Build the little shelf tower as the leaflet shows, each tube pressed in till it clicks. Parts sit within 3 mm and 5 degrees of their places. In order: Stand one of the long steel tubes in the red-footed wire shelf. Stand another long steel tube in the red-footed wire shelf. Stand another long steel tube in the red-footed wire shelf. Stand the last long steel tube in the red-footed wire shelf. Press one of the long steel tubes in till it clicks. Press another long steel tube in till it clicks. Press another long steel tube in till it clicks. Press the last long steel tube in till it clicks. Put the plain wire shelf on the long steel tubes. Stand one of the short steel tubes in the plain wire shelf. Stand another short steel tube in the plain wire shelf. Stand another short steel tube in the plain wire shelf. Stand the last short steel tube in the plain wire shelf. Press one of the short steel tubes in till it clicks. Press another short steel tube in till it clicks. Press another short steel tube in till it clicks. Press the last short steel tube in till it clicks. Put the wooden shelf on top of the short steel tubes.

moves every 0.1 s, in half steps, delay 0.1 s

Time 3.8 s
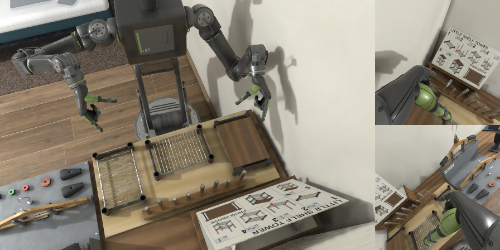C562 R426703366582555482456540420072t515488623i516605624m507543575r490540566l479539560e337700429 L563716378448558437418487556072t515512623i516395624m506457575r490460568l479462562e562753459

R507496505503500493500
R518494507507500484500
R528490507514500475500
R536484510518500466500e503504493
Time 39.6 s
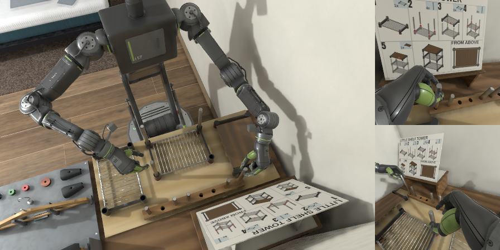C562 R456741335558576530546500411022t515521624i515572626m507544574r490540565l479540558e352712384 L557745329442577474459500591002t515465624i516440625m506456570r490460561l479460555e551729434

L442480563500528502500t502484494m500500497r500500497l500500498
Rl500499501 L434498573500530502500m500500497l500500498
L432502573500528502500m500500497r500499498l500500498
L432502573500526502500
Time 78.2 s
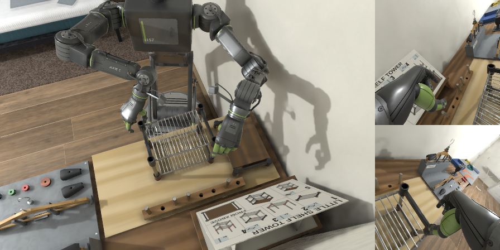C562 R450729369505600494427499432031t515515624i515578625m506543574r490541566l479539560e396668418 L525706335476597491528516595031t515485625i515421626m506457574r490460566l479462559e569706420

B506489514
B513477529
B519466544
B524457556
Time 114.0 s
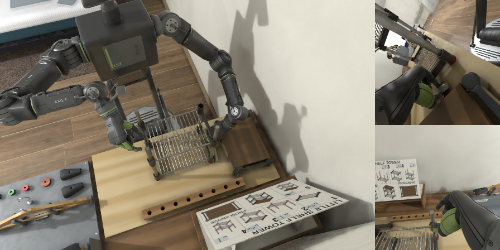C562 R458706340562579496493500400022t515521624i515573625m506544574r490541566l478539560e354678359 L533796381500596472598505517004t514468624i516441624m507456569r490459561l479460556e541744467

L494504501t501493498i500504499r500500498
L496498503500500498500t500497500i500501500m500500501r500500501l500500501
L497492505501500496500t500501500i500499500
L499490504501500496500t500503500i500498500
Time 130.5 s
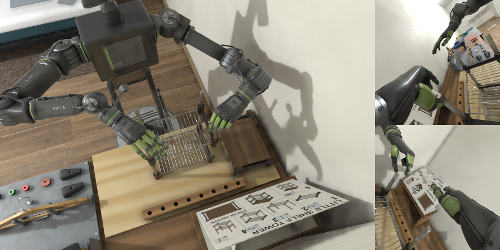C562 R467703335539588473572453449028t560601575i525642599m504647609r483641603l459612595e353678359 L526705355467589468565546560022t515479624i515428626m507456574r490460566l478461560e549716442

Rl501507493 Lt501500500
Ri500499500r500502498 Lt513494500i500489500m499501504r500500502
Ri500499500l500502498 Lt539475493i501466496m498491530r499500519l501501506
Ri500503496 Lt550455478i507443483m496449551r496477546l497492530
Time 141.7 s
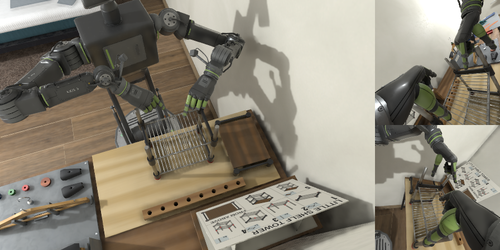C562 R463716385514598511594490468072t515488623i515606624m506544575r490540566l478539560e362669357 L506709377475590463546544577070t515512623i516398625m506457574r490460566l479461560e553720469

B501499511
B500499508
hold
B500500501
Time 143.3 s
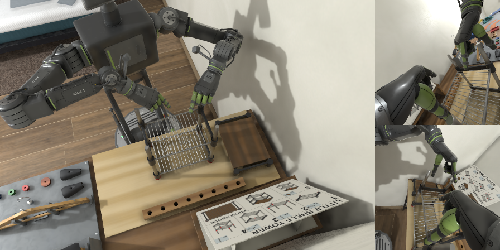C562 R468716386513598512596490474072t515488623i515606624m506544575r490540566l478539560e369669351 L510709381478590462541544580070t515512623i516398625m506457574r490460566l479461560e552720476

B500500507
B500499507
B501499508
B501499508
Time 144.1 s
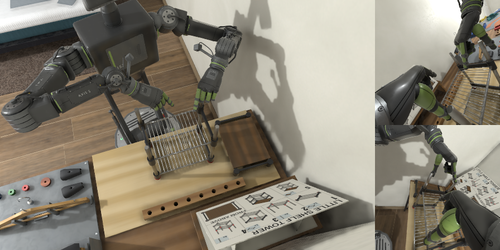C562 R471716388513598512597490478072t515488623i515606624m506544575r490540566l478539560e374669349 L514709384479590461537544581069t515512623i516398625m506457574r490460566l479461560e552720481

B500499509
B501499509
B501499509
B501500509
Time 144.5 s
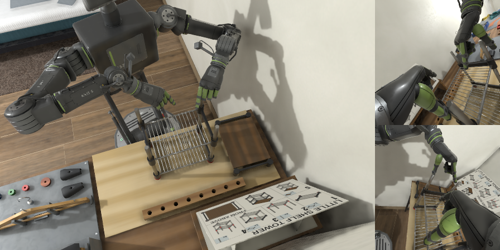C562 R473716389512598512598490481072t515488623i515606624m506544575r490540566l478539560e377669347 L516709387481590460535544582069t515512623i516398625m506457574r490460566l479461560e551720484

B501500508
B501499508
B501499508
B501500508
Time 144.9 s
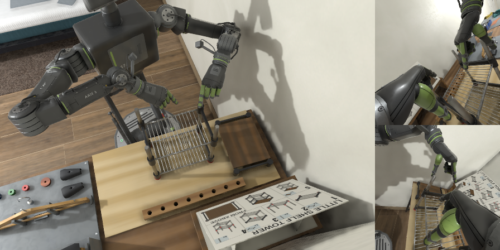C562 R475716389512598513598490483072t515488623i515606624m506544575r490540566l478539560e380669345 L518709388482590460533544583069t515512623i516398625m506457574r490460566l479461560e550720487

B500500508
B500499508
B501499508
B501499507
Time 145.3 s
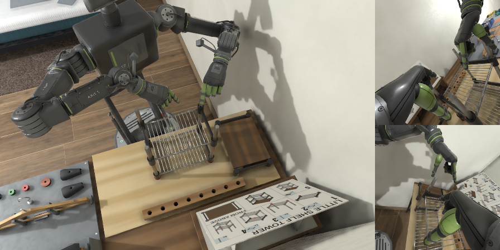C562 R476716390512598513598490486072t515488623i515606624m506544575r490540566l478539560e382669344 L519709391483590459531544584069t515512623i516398625m506457574r490460566l479461560e549720490

B501500507
B500500507
B500500506
B501499505
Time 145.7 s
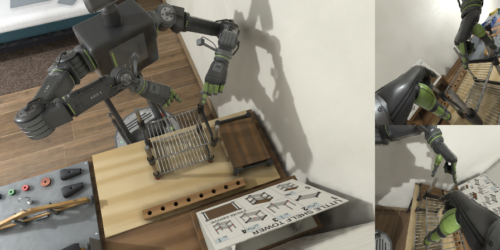C562 R478716391511598513599490488072t515488623i515606624m506544575r490540566l478539560e385669342 L521709392484590459529544585069t515512623i516398625m506457574r490460566l479461560e549720492

B501499505
B500500505
B500500504
B500500503
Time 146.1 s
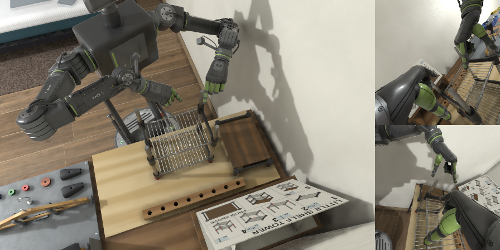C562 R479716391511598514599490489072t515488623i515606624m506544575r490540566l478539560e387669341 L522709393484590459528544585069t515512623i516398625m506457574r490460566l479461560e548720494

B500500503
B500500503
hold
B501499501
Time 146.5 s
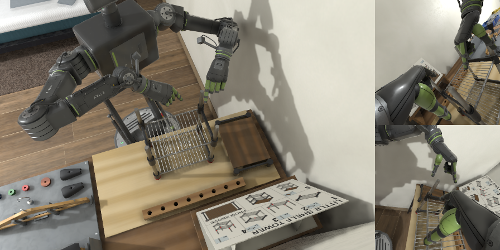C562 R479716392511598514599490490072t515488623i515606624m506544575r490540566l478539560e388669341 L522709394485590458527544585069t515512623i516398625m506457574r490460566l479461560e548720495

hold
B500500506
B501499519
B503497535
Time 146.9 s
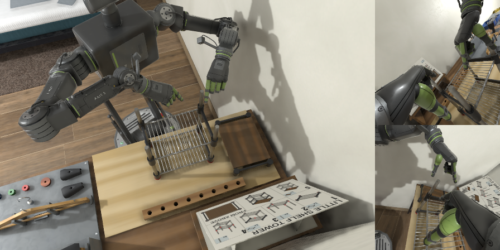C562 R480716392511598514599490491072t515488623i515606624m506544575r490540566l478539560e389669341 L523709395485590458526544586069t515512623i516398625m506457574r490460566l479461560e548720496

B504497544
B504497540
B503498525
B502500511
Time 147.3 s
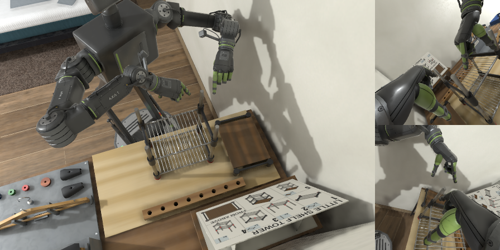C562 R489716398509598515599490504072t515488623i515606624m506544575r490540566l478539560e405669335 L531709406490590457515544588069t515512623i516398625m506457574r490460566l479461560e542720509

B503502513
B507503527
B511505542
B514507554
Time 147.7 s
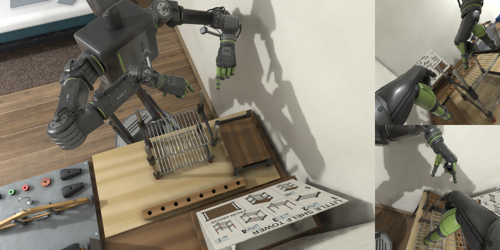C562 R493716401509598515599490510072t515488623i515606624m506544575r490540566l478539560e411669333 L535709411493590456510544589069t515512623i516398625m506457574r490460566l479461560e541720513

B516508563
B517509568
B518509570
B518509569
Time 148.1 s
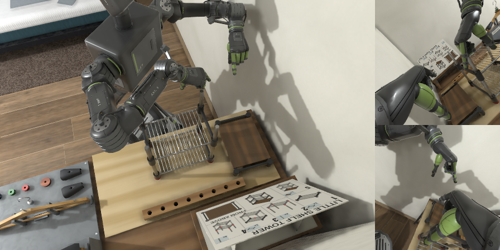C562 R514716415504598517594490531072t515488623i515606624m506544575r490540566l478539560e451669332 L552709435503590456490544589069t515512623i516398625m506457574r490460566l479461560e534720537

B516509565
B514508557
B512506546
B509504534
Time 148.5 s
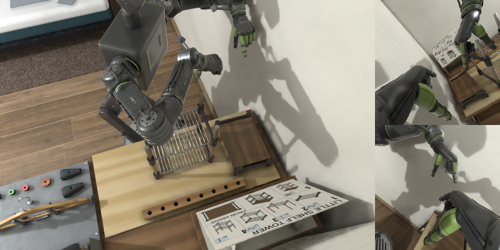C562 R527716431501598517587490548072t515488623i515606624m506544575r490540566l478539560e480669337 L561709457511590457474544586069t515512623i516398625m506457574r490460566l479461560e525720554

B505502519
hold
hold
hold
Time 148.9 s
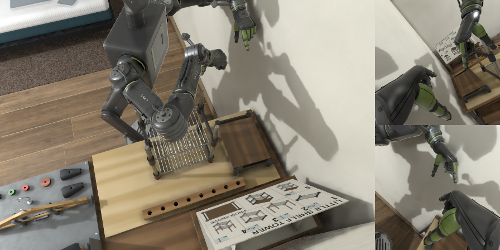C562 R529716433501598517586490551072t515488623i515606624m506544575r490540566l478539560e486669338 L562709461512590457471544585069t515512623i516398625m506457574r490460566l479461560e523720557

hold
hold
hold
hold
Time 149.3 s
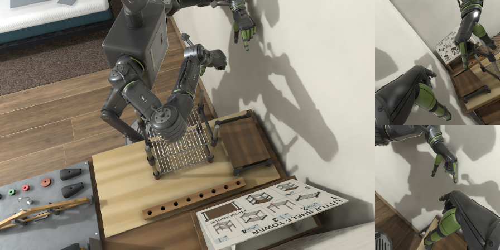C562 R529716433501598518586490551072t515488623i515606624m506544575r490540566l478539560e485669338 L562709460512590457471544585069t515512623i516398625m506457574r490460566l479461560e523720557

hold
R502508477498506502500t500503501i500496501 L500514480504492501500t500497501i499503500
R512520451497512507500t500511501i500488502 L507534460509484504500t500489501i499512500
R520530429496516509500 L512550441513478506500t500488501
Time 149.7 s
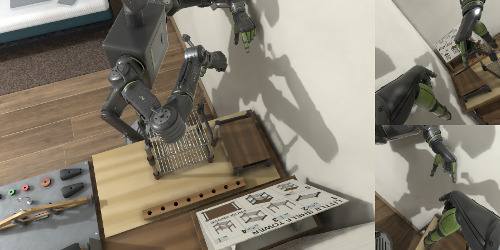C562 R530718430500599517587492548069t515489624i515603624m506544575r490540566l478539560e485670337 L563712458513591460467542585067t515511623i515401626m506457574r490460566l479461560e524720556

R523536415496520509500t500513500i500486500 L514560430518474507500t500487500
R525540410496522511500t500511500i500488500 L515564426518472507500t500489500i500508499
R525540412494522511500i500494500e465520476 L515566426518470507500t500489500i500505500
R523540415492522512500t500508500i500494500m501500499r500500499l501500499e472518483 L516566430517470505500t500494500i500506500
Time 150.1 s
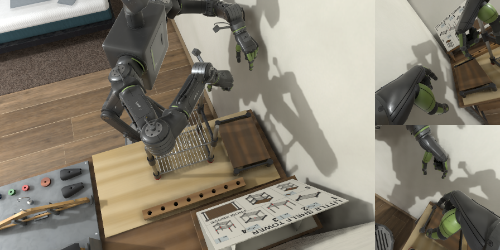C562 R536728409493599513595502532043t515506624i515586625m506544575r490540566l478539560e475677329 L568728441513596476446527580042t515493624i515415625m506457574r490460566l479461560e534726537

R525542414492522512500r500500499l501500500e477518486 L516568432517470505500t500496500
R528544418494522511500t500505500i500494500m500500499l500500499e484516491 L517570436518470507500t500497500i500506500r500500499l500500499
R530544419494522511500t500501500i500499500r500500501l500499500 L517572438516470507500t500498500i500501500r499500500
R530546419492520512500t500505500i500494500r500500499l500500499 L516576442515468505500t501493500i501508500m500500499r500500499
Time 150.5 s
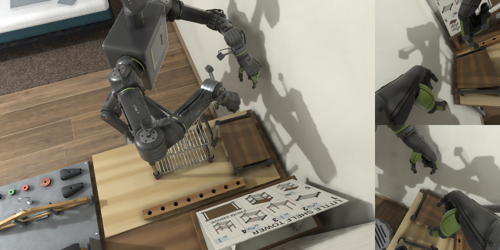C562 R543738390486598510598512516035t515512624i515581625m506544574r490540566l479539559e471681327 L572745427511599492428513568035t515488624i515420625m506457574r490460566l479461560e538730518

R530548419492520512500t500499500i500501500r500500501l501500500 L517580446515468505500t500501500i500498500m500499500r500500501
R531550421492520512500t500499500 L518584452513468506500t500501500
R533550423492520512500r500500501l500500501 L517588460511468506500m500500501
R534550427492520512500 L515592473509474504500
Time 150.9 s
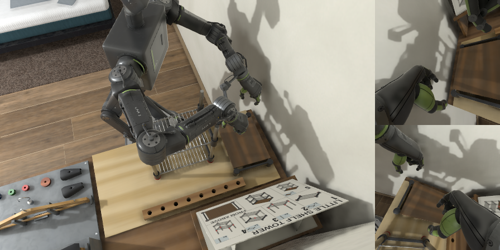C562 R550749371478597507597522500036t515512624i515581625m506544574r490540566l479539559e473685327 L577763417506600505413503549036t515488624i515418625m506456574r490460566l479461559e536735500

R534554427492520512500m500500501e528512511 L511592484507480503500
R536556429492520512500e540514517 L507578495504488501500
R538556428492520512500e544522520 L502556502502494500500
R536556429492520514500e547528524 L499528504
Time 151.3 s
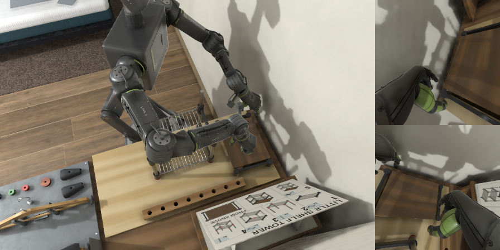C562 R558762355469595506593532483036t515511624i515582625m506544575r490540566l478539560e480689330 L579781414503599510408499539036t515488624i515418625m506457575r490460567l479461559e532740494

R534558429492518512500e550532528
R524566439494516509500e546534528
R511572449494514509500
R497562472495508505500
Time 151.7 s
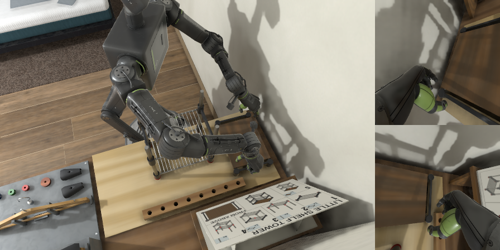C562 R564777340461592506587539470036t515511624i515582625m506544575r490540566l478539560e489696336 L579782415504599509408500539036t515488624i515418625m506457575r490460567l479461559e531741494

R487548494
R488524502
R494504503
R499498504500502500500
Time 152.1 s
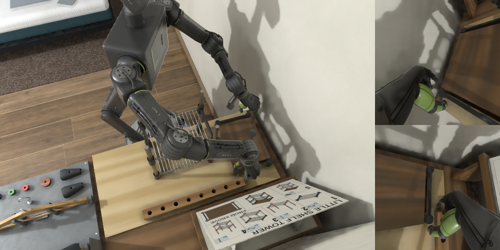C562 R562784339460592506587539469036t515511624i515582625m506544575r490540566l478539560e489700336 L579782415504599509408500539036t515488624i515418625m506457575r490460567l479461559e531740494

hold
hold
hold
hold
R496494503
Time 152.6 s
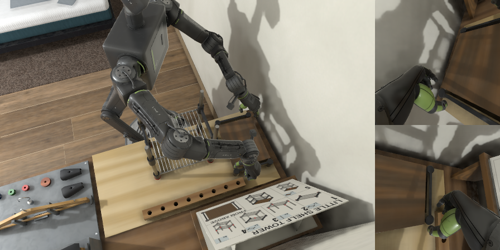C562 R562785339460592506586540468036t515511624i515582625m506544575r490540566l478539560e489700337 L579782415504599509408500539036t515488624i515418625m506457575r490460567l479461559e531740494

R497494505 L501496504
hold
R499496504
hold
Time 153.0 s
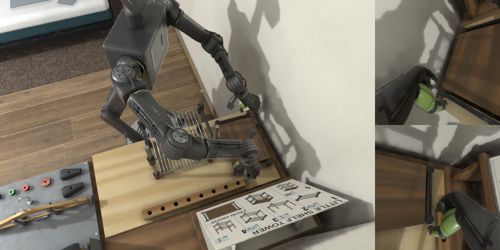C562 R562784340460592506586539468036t515511624i515582625m506544575r490540566l478539560e489700336 L579782415504599509408500539036t515488624i515418625m506457575r490460567l479461559e532740494

hold
hold
Re509488506
Re512480508
hold
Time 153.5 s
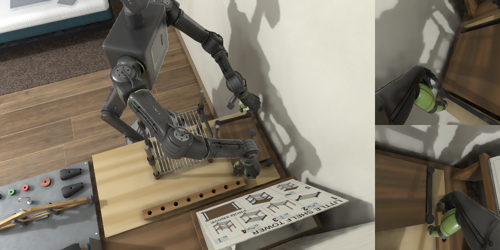C562 R562784340460592506586540468036t515511624i515582625m506544575r490540566l478539560e490698337 L579782415504599509408500539036t515488624i515418625m506457575r490460567l479461559e532740494

Re505492505
L498496502
hold
hold
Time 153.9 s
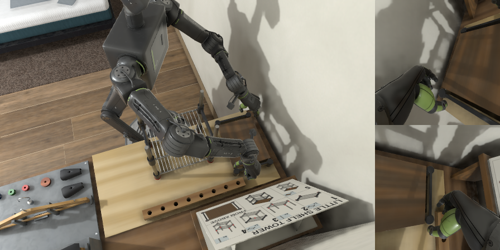C562 R562784340460592506586539468036t515511624i515582625m506544575r490540566l478539560e491696338 L579782415504599509408500539036t515488624i515418625m506457575r490460567l479461559e532740494

R492512501t500510500i500491500 L504512509t500490500i500510500
R486528502t500512500i500488500 L507526515t500487500i500512500
R480536504t500512500i500488500 L506534513t500488500i500512500e496506509
R480536504t500510500i500488500 L504536509t500489500i500512500e495504505
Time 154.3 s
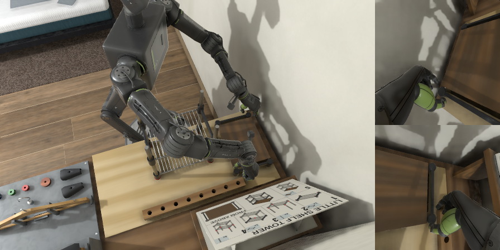C562 R560788340460592506586540468023t515520625i515573626m506544575r490540566l478539560e491697337 L580786417504599509408500539022t515479625i515427625m506457574r490460567l479461559e531742495

R482534503t500510500i500495500 L501536508t500499500i500503500
R484530503t500499500i500494500 L499530504t501496499i501506499m500500499r500500499
R492518503t500504499i500495499m500500499r500500499 L498516500t501491498i502510498m500500497r500500497l500499498
Rt502511497i502485496m500500497r500500497l500500498 L498504502t501490498i502512498l501500497
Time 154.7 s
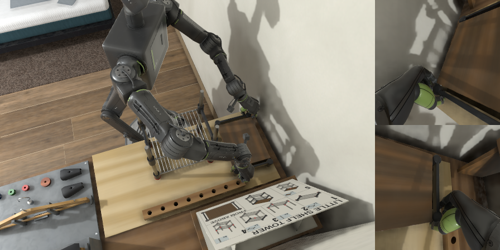C562 R557795340461592506586539468018t514522625i515566626m506544575r490540566l478539560e490701337 L581793418504599510408500539014t515473624i515433625m506457573r490460566l479461559e529743496

Rt502522494i503480493l501500497 L498498502t501490498i501510498m500500497r500500497l501500497
Rt502523493i503480492m500500497r500500497 Lt501489497i501510497m500500497r500500497l501499498
Rt502524493i503479493m500500497r500500497l501501497 Lt501487496i501512496m500500497r500500497l500500498
Rm500500497r500500497 Lt501490498i501509498m500500497r500500497l500500498
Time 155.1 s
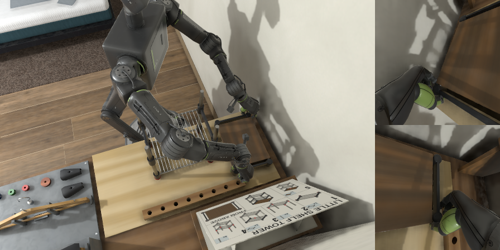C562 R557796340461592506586539468016t515523624i515564625m506544571r490540563l479539557e490701337 L581793418504599509408500539013t515473624i516434625m506457569r490460562l479460556e529743496

R498496502t501517496i502486496m500500497r500500497l500500498 Lm500500497r500500497l500500498
Rt502515497i502488497m500500497r500500497l500500498 Lm500500497l500499498
Rt501512498i501491498m500500497l500500498 Lm500500497r500499497l500499498
Rm500500497r500501497l500501498
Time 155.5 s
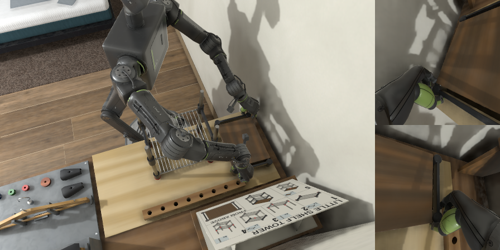C562 R557796340461592506586539468017t515523625i515565625m506544567r490540559l479540554e490701337 L581793418504599509408500539013t515473624i515434626m506457566r490460559l479460553e529743496

Rm500500497l500501498 Lm500499498l500499498
Ri502490497m500500497l500501498 Lm500499498r499499499
R498494502 L498494502
R498478502m500501498r500501499l500501499 L498478502
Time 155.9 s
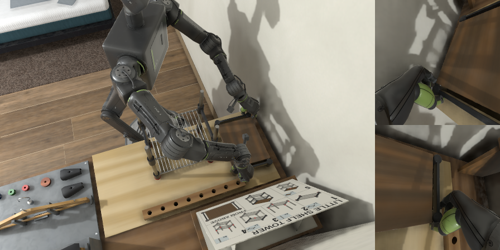C562 R557796340461592506586539468017t515523625i515565625m506544564r490541557l478541552e490701337 L581793418504599510408500539013t515473624i515434626m506456563r490459557l478459551e529743496

R498458502 L498458502t502491498m500499499r500498499
R496442503t501512497i501488497r499501499 L499442504t502489497i501512496
R497432505t501511497i501489497r499502499 L499434504t502491498i501510497
R497422505t501512497i502488497 L499422504t501490498i501511497
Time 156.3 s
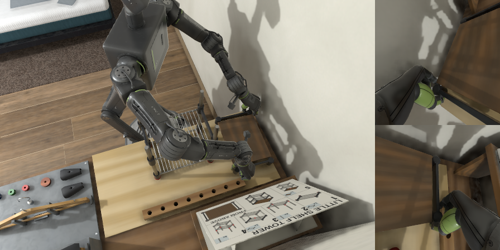C562 R557785340461592506586539468016t515524624i515566625m506545562r490542556l478542551e487695334 L581782418504599509408500539013t515473624i515434625m506455562r490457556l478459551e532740497

R497416505t501513497i502485496e489458494 L499414506t501488497i502513497
R497412505t501515496i502483495e489456494 L497414507t501485496i502515496e524464500
R495410505t501517496i502481494e487464494 L497412507t502483495i503517495
R495412505t502520495i504480493e487464496 L499412504t502481494i503519494
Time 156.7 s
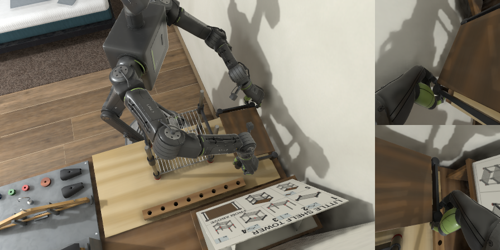C562 R557766340461592506586539468015t515524624i515565625m506545562r490543556l478542551e482686332 L580764418504600509408500539013t516472624i515434625m506455562r490457556l478459551e537733497

R495414505t502522494i504478492e492466499 L497414507t502480494i504521493
R497412507e492466501 L497412507
R497412507t501521494e492466503 L497412507
R497412507 L497414505e521448490
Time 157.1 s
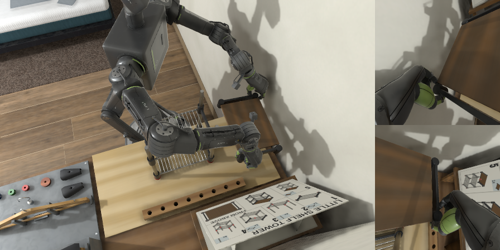C562 R556750341461592506586539468015t515525624i516565625m506545562r490543556l478542551e480680331 L580747419504600509408500539013t517472624i517434626m506455562r490457556l478459551e540727496

R495412507 L497414505e526428499
R495412507 L497412505500502498500e528412507
R491414508500502500500 L497416507500504500500e522412508
R480414514500506500500 L497416507500506500500e516414507
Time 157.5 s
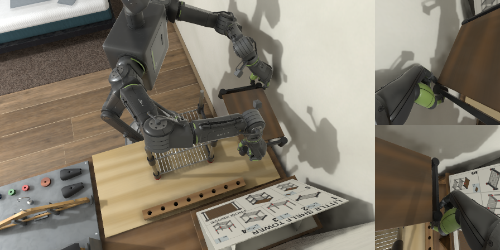C562 R555729342461592507586539467015t515525624i516565625m506545562r490543556l478542551e477670332 L580727420504600509408500540013t517472624i517434626m506455562r490457556l478459551e546707496

R467416520500512500500 L497416509500512500500e510426510
R446422530500518502500 L496422511500520500500
R429424537500524502500 L496426511500526500500
R420438543498528502500 L496438509500530500500
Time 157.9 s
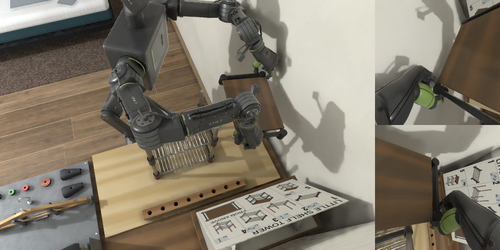C562 R544712347462592512581539456015t515525624i516565625m506545562r490543556l478542551e468664331 L579709421505599509415499552013t517472624i517434626m506455562r490457556l478459551e547695499

R417452549500532502500 L495452507500532498500
R418464551500534502500e456484494 L494464503500532500500
R418472553500532502500e459484495 L494472501500532500500
R419478557500532502500e463488497 L492478499498532500500
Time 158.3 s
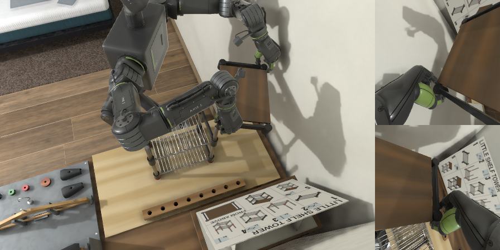C562 R526704358466592520568539438015t515525624i516565625m506545562r490543556l478542551e457661329 L578701421507599508430499572012t517472624i517434626m506455562r490457556l478459551e548691500

R421484559500534502500e471492499 L489482498498532500500
R422488561500534502500e476490502 L487486494500532500500
R425490560500532502500e480486504 L484488493500532500500
R428490562501532504500e485482505 L482490491500532500500
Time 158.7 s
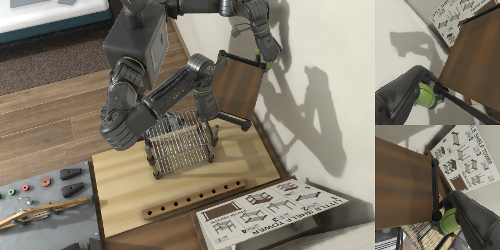C562 R510701371473592528551538423015t516525624i516565625m506545562r490543556l478542551e451658329 L575698419508600505450499587012t517472624i517434626m506455562r490457556l478459551e548691500

R433492559501530504500e490478510 L482490491500530500500
R448494550500524502500 L485492495500524498500
R462494537500518502500 L489494496498516498500
R477496520502510502500 L494496499498508500500
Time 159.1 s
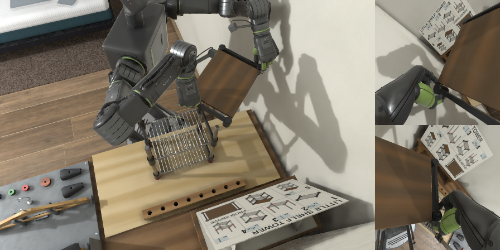C562 R499699381478592533535539415015t516525624i516564625m506545562r490543556l478542551e449654331 L572697416510599503467500595012t517472624i518434626m506455562r490457556l478459551e547691499

R491498508502504502500
hold
hold
hold
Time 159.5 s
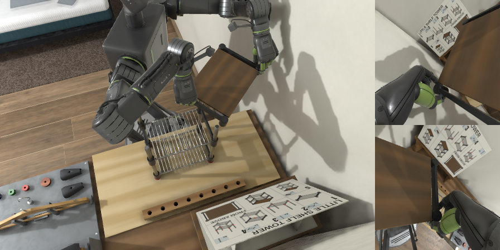C562 R498699382479592534534539414015t516525624i516564625m506545562r490543556l478542551e449654331 L572697416509600503469500595012t517472624i518434626m506455562r490457556l478459551e547692499

B500501494
B500503482
B501505469
B501507458
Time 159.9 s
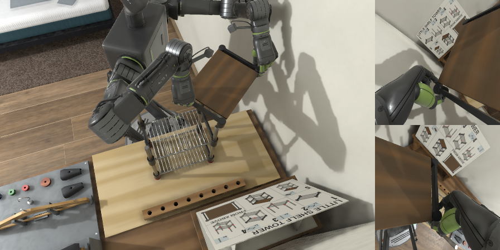C562 R495699381480592535529539413015t516525624i516564625m506545562r490543556l478542551e443654332 L570697411509600503474500596012t517472624i518434626m506455562r490457556l478459551e550692495

B501509448
B501510440
R497498505t499521494i503478492 B502511433
B502512429
